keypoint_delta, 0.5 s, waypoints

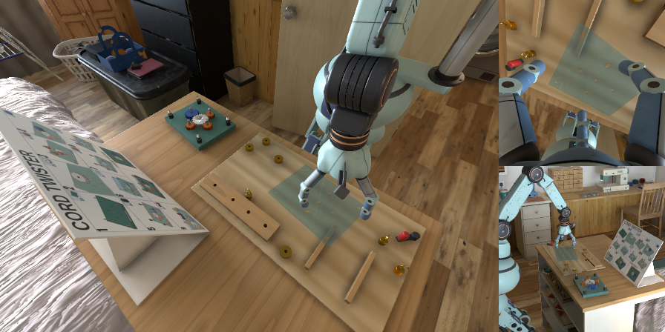R 180 423 258, 10 99 -13, -65 17 74, 120, tips 0 -68 147, 59 34 146, -59 34 147. Base. Camera 1306, -1 78 63, 100 2 0

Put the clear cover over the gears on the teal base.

R506515494499497491502501505t500500500i500500500m500500500
